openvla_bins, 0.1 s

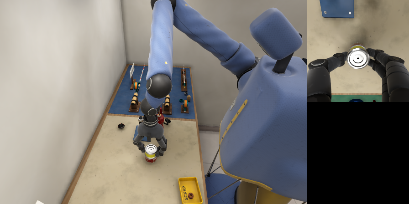R -12 225 874, 0 79 61, 99 9 -11, 44, tips 0 -35 176, 15 31 178, -15 32 178. Camera 781, 0 -79 -61

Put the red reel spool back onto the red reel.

128 119 121 128 128 128 49 128 128 128 128 128 128 128 128 128
